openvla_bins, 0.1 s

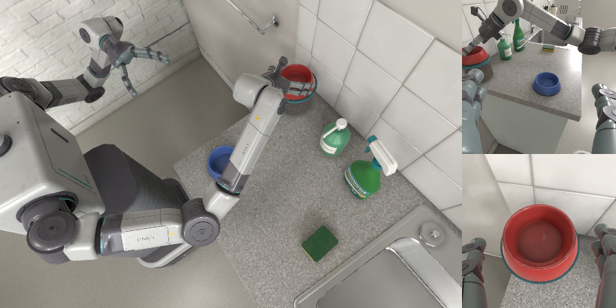R 193 -245 845, 61 -35 71, 75 56 -36, 126, tips 0 -75 146, 12 74 147, -12 74 147. L -259 -250 825, 78 61 -9, -62 77 -17, 126, tips 0 75 145, 12 -74 147, -12 -74 147. Camera 891, -17 -37 -91

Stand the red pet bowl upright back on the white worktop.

133 127 135 128 128 128 255 128 128 128 128 128 128 128 128 128 128 128 128 128 128 128 255 128 128 128 128 128 128 128 128 128
